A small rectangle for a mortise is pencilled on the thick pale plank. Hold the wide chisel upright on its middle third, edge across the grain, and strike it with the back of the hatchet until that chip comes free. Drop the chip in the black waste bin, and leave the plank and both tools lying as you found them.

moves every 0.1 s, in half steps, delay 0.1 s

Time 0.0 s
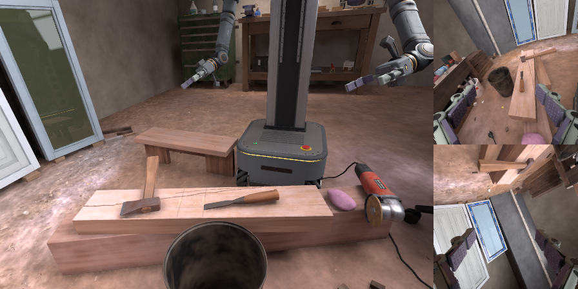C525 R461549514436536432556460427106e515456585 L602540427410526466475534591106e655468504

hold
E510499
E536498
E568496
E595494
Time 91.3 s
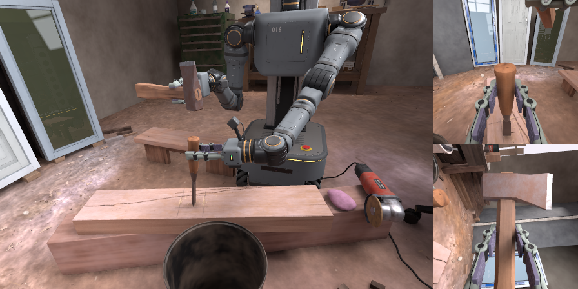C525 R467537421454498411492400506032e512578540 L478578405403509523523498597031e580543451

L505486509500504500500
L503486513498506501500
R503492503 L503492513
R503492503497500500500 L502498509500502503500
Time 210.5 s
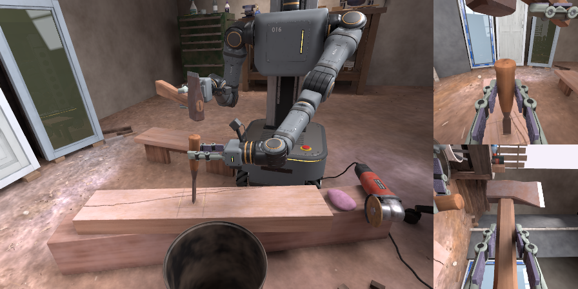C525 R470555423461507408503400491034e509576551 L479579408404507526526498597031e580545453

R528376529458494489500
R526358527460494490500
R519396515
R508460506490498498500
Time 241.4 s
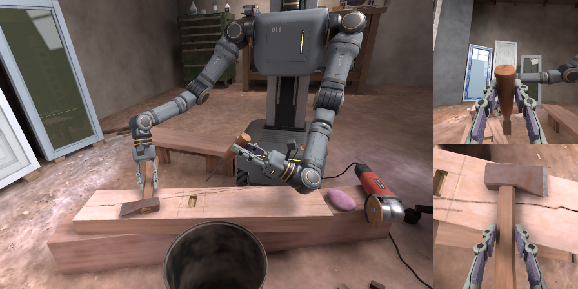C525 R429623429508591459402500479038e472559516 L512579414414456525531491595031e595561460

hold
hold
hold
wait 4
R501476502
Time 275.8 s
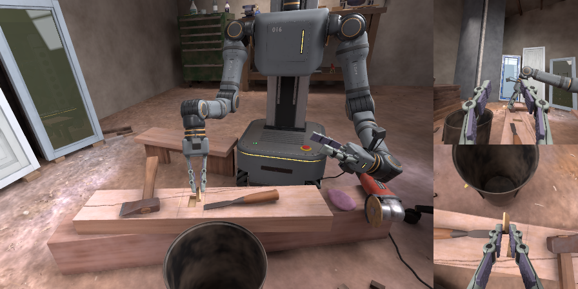C525 R480603395501590456401496488013e505566496 L565570395411456491494491599058e633574477

R554518376473516502500
R551534382474516504500
R549542389476516503500
R542540408479512503500
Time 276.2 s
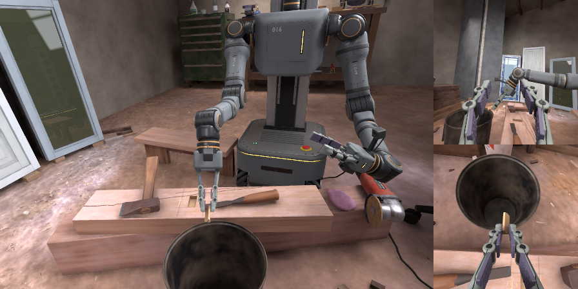C525 R489606372495582443400493500013e512556482 L565571395411456490494491599058e633574477

R532532430483508502500
R520520459
R510508481494502500537
R503502495497502500500
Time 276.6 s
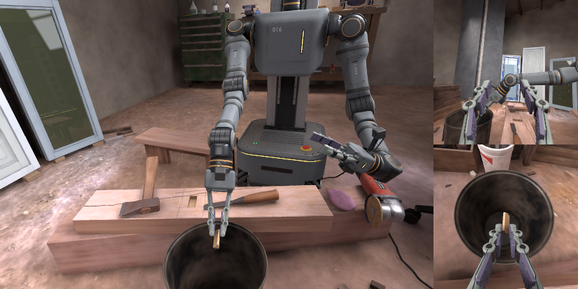C525 R495611361491577437400492505013e512547474 L566571395411456490494491599058e633574477

hold
hold
hold
hold
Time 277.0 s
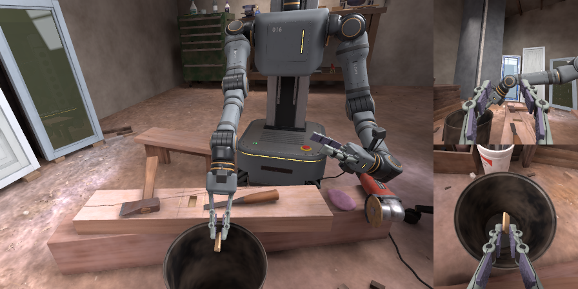C525 R495612360491577436400493506015e512546474 L566571395411456491494491599058e633574477

hold
hold
hold
hold
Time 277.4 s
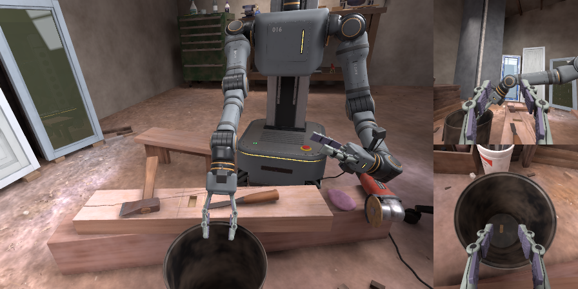C525 R495612360491577436400493505050e512546474 L566571395411456491494491599058e633574477

hold
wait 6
R498474504504500499510
R498450504509500498500
R497412505516500497500
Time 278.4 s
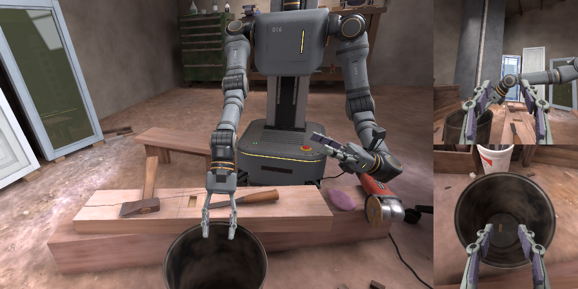C525 R495609360491578438400493505051e512547474 L566571395411456491494491599058e633574477

R497384508521500497500
R494364508526500496500
R495356510529500496500
R494352508530500495500
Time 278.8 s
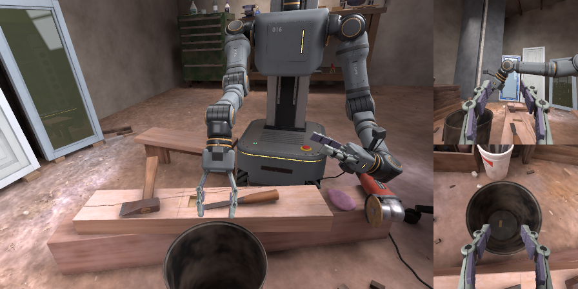C525 R494593361492584446400494505060e513544473 L566571395411456491494491599058e633574477

R495356510529500496500
R495378510524502497500
R495406510519502497500
R497442505
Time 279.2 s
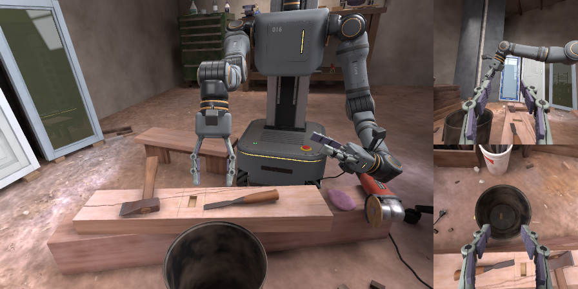C525 R493570362494592460400495504060e510527465 L566570395411455491494491599058e633574477

R498468504507500499500
hold
R500494503
hold
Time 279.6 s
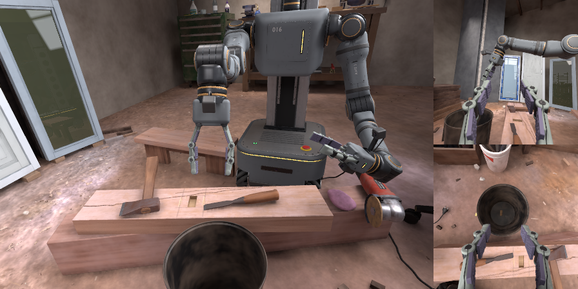C525 R493566362494593463400496504060e509523463 L566571395411456491494491599058e633574477

hold
hold
hold
hold
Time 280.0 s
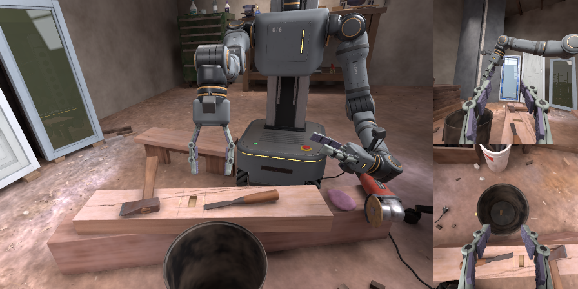C525 R493566362494593463400496504060e509522463 L566571395411456491494491599058e633574477

hold
hold
hold
hold
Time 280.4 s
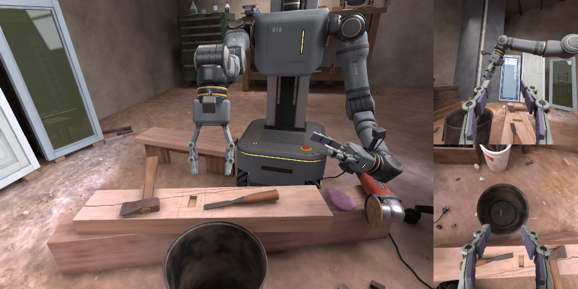C525 R493566362494593463400496504060e509522463 L566571395411456491494491599058e633574477

done
